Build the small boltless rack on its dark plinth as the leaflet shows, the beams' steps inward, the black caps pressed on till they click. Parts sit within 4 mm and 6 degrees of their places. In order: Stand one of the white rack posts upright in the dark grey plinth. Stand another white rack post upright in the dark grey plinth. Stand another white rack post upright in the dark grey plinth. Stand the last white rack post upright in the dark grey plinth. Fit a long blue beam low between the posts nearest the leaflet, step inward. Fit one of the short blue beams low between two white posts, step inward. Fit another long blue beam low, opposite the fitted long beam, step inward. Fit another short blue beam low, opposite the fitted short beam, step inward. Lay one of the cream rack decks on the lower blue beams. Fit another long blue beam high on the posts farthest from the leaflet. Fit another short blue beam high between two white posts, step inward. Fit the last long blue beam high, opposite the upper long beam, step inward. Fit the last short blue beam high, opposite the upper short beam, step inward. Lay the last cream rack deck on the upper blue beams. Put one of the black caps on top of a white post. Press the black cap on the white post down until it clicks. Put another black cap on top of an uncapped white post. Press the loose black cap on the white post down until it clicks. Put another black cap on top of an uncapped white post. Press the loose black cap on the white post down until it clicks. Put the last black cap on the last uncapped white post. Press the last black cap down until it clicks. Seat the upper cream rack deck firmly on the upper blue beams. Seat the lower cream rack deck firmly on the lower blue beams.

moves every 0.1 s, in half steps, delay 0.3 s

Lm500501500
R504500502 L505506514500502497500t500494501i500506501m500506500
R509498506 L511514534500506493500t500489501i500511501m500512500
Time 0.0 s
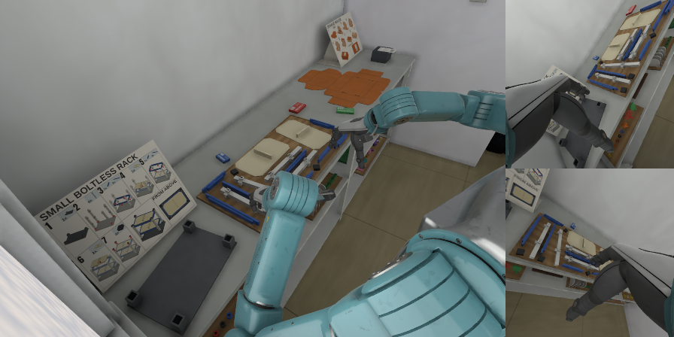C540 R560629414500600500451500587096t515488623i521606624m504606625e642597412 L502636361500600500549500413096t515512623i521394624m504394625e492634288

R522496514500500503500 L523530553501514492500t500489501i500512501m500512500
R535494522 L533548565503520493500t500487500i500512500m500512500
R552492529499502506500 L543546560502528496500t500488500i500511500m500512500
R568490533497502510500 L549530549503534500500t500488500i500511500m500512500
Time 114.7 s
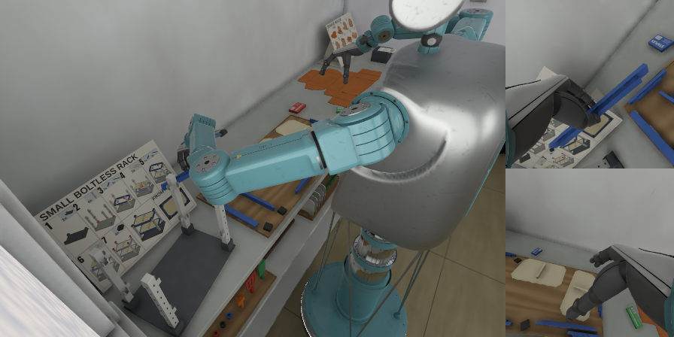C540 R573617522467592477439498579096t515488623i521606624m504606625e677574505 L432660438498598483579491439010t515467625i521441625m504441626e474598362

L431490409505488497500
L437492405512484496500
L446496399519480499500
L461502393523480501500
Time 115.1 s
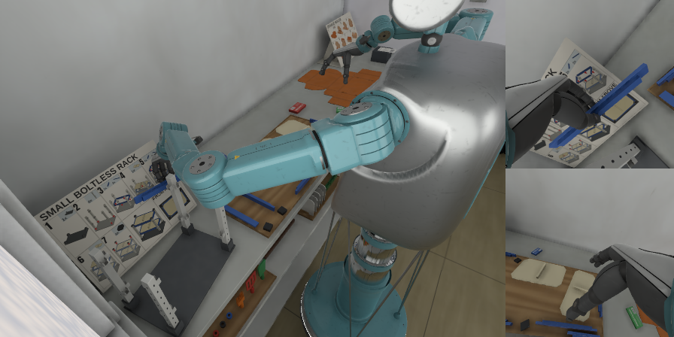C540 R573617522467592477439498579096t515488623i521606624m504606625e677574505 L416657421501598481582488443010t515467625i521441626m504441626e473595354

L476506390526482502500
L504514392518490502500
L527526403508498501500
L527542424
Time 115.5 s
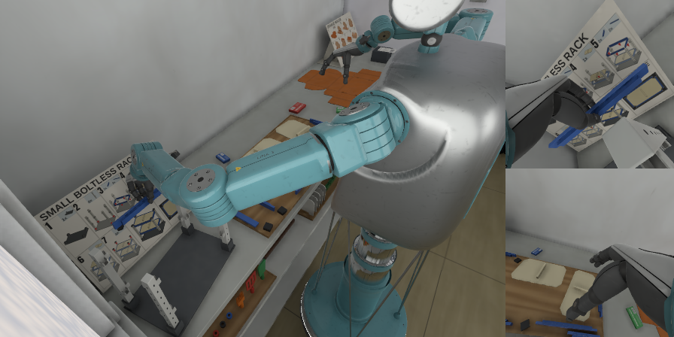C540 R573617522467592477439498579096t515488623i521606624m504606625e677574505 L406657400503600495588495454010t515467625i521441626m504441626e476593337

L513554446500504500500
L504550468
L500538486498502501500
L499524496e496504508
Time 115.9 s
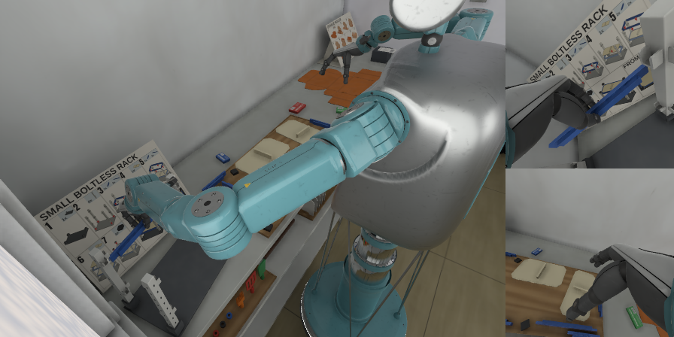C540 R573617521467592477439498579096t515488623i521606624m504606625e677574505 L410664382502600502589499455010t515467625i521441626m504441626e481591324

L500512500
hold
L500502500
hold
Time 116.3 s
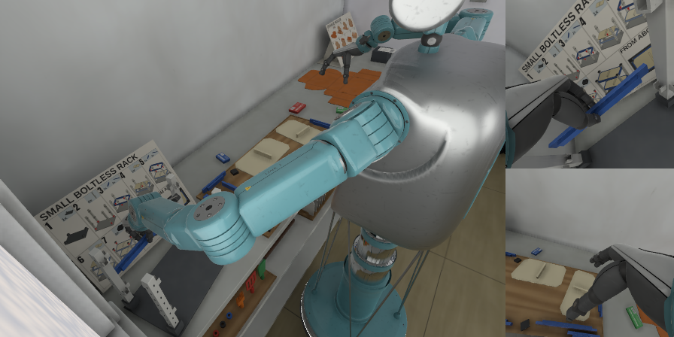C540 R573617522467592477439498579096t515488623i521606624m504606625e677574505 L410671379502600501589499454010t515467625i521441626m504441626e481592325

hold
hold
hold
hold
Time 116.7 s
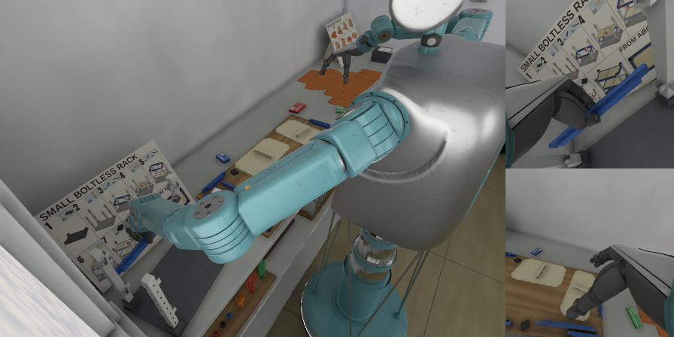C540 R573617522467592477439498579096t515488623i521606624m504606625e677574505 L410671379502600501589499454010t515467625i521441626m504441626e481593325

L502498496498502497500
L504498492498506494500
L510500490498508497500
L516504491497510500500
L515506497498508501500
L512502504
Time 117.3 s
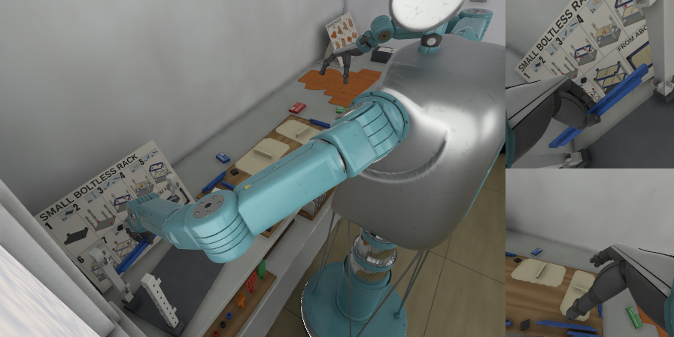C540 R573617522467592477439498579096t515488623i521606624m504606625e677574505 L411671378504600500587496451010t515467625i521441626m504441626e481592325

L508502504500498500500
L507502500500496500500
L509502496502494499500
L508502494502494499500
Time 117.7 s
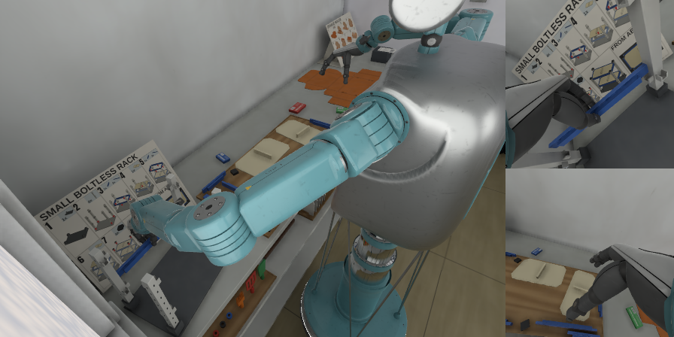C540 R573617522467592477439498579096t515488623i521606624m504606625e677574505 L413672378504600499586496449010t515467625i521441626m504441626e482591323

L507502495502494499500
L507502495502494499500
hold
hold
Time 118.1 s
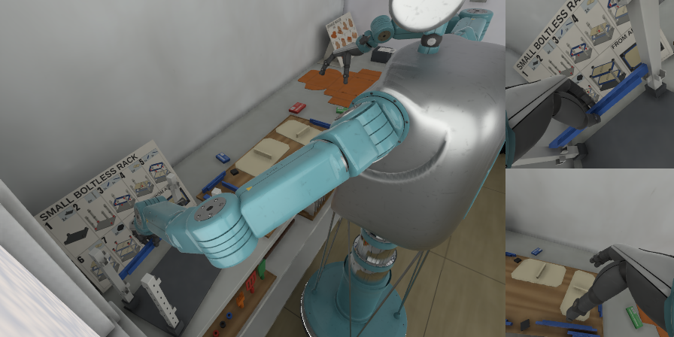C540 R573617522467592477439498579096t515488623i521606624m504606625e677574505 L415673377504600500588496452010t515467625i521441626m504441626e482591322

L500500497
hold
hold
hold
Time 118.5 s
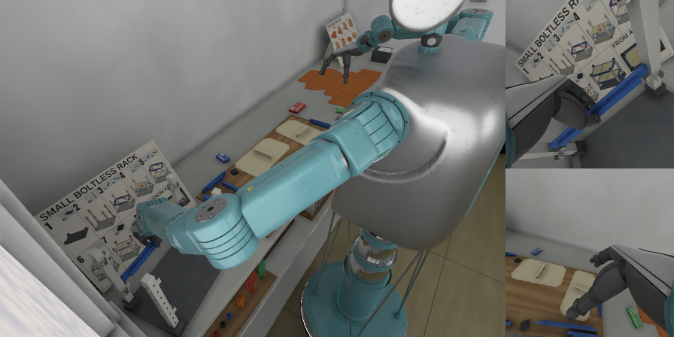C540 R573617522467592477439498579096t515488623i521606624m504606625e677574505 L416673376505600500588496454010t515467625i521441626m504441626e483591321

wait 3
L498504501
L500508503
L501512502
L500512500501498502500
L500514500
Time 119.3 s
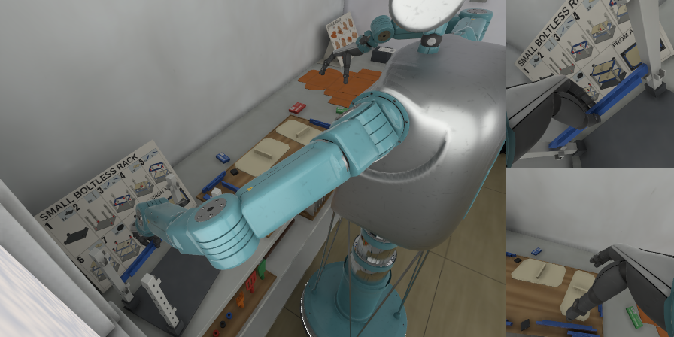C540 R573617522467592477439498579096t515488623i521606624m504606625e677574505 L415673376505600500588496454010t515467625i521441626m504441626e482591322

L500514500501500502500
L500512500
L502510499
L500506500
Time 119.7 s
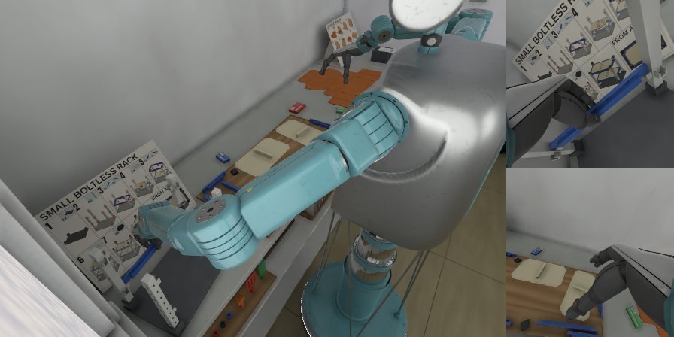C540 R573617522467592477439498579096t515488623i521606624m504606625e677574505 L416676376504600501589497454010t515467625i521441625m504441626e482592322

L500504500
hold
hold
hold
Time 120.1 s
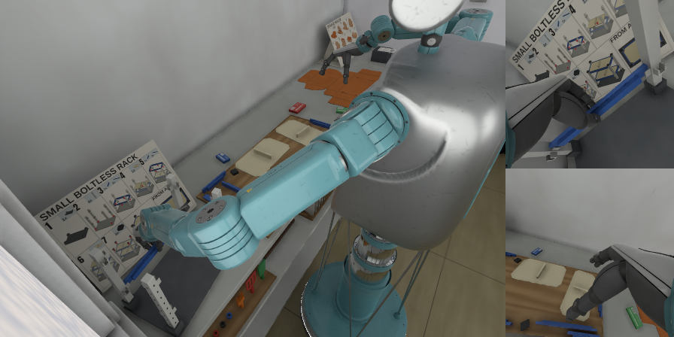C540 R573617522467592477439498579096t515488623i521606624m504606625e677574505 L415678376504600501589497454010t515467625i521441625m504441626e482593323

Lt501512500i500489500m500488500
Lt501519498i499489499m500488498
Lt502520498i499489499m500489498
Lt500508499i500494500m500495500
Lt500495500i501500500m500501501
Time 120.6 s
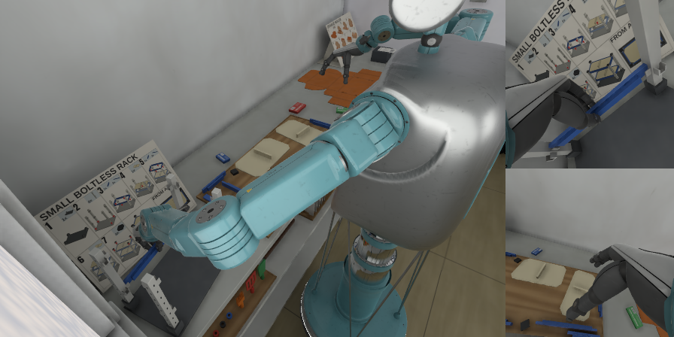C540 R573617522467592477439498579096t515488623i521606624m504606625e677574505 L416678376504600501589497454017t515470625i521438625m504437625e482593323

Lt499490501i501502501
Lt499491501i501503501m500503501
hold
Lt500497500
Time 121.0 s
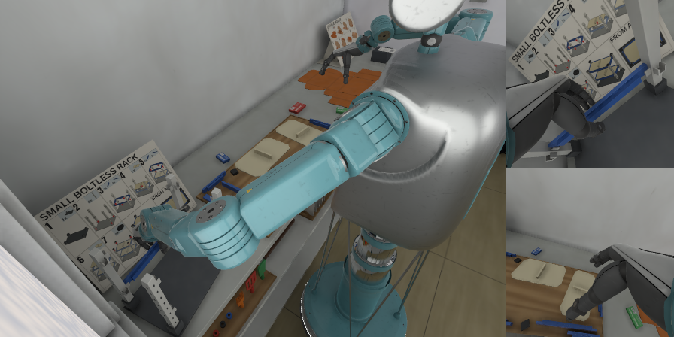C540 R573617522467592477439498579096t515488623i521606624m504606625e677574505 L416678376504600501589497454035t516480624i521430625m504430625e482593323

Lt500498500
hold
hold
L500476503501502502500t500502500i500499500m500499500
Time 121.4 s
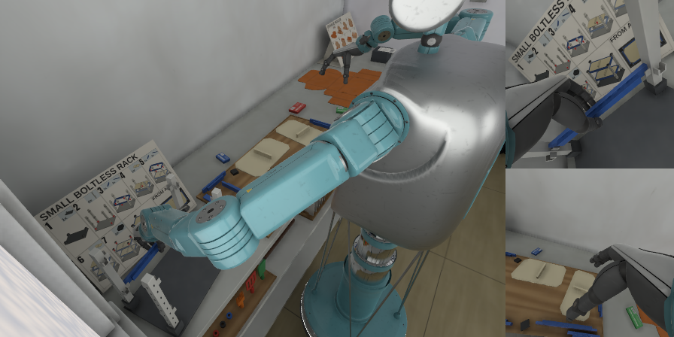C540 R573617522467592477439498579096t515488623i521606624m504606625e677574505 L416678376504600501589497454025t515473624i521432626m504432626e482593323

L498452514500504503500
L492446540500508507500
L484456570501514509500
L478462589501518509500t500501500
L475458596500518510500
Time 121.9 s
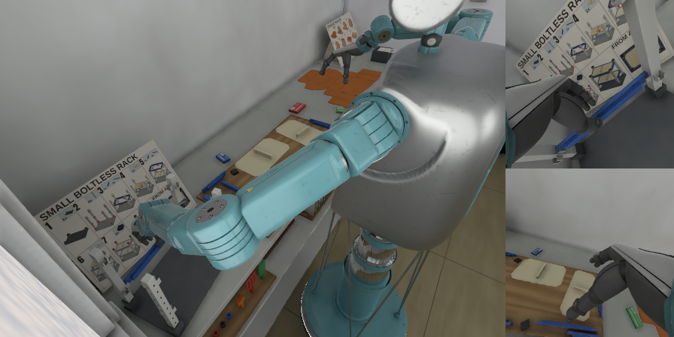C540 R573617521467592477439498579096t515488623i521606624m504606625e677574505 L414670382500600501587500450028t515475624i521431626m504431626e482591322

L483456598500514510500
L490452597501512509500
L496452598503510508500e480502555
L499454599502508506500
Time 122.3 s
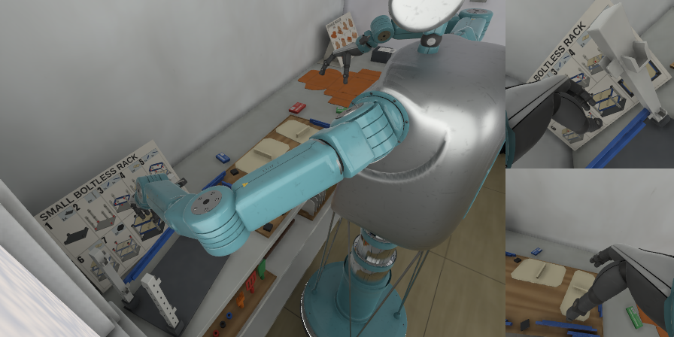C540 R573617522467592477439498579096t515488623i521606624m504606625e677574505 L410661402494600502580506440029t515475624i521431626m504431626e478594332

L506456601501506504500
L513460601501506504500
L518464602
L524472603
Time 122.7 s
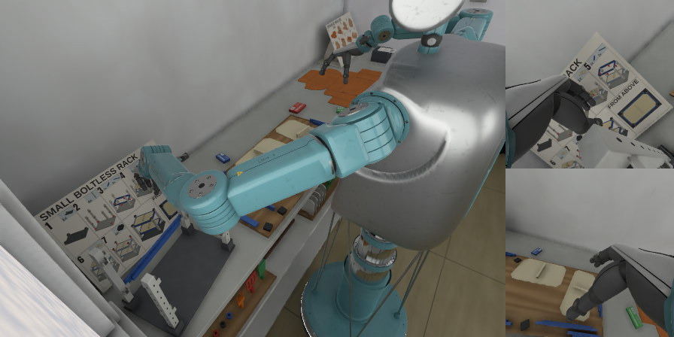C540 R573617522467592477439498579096t515488623i521606624m504606625e677574505 L410652420490599503577509436029t515475624i521431626m504431626e474595345

L534484601502500499500
L543498599500500497500e501502578
L552514591498500494500
L561532582497498492500
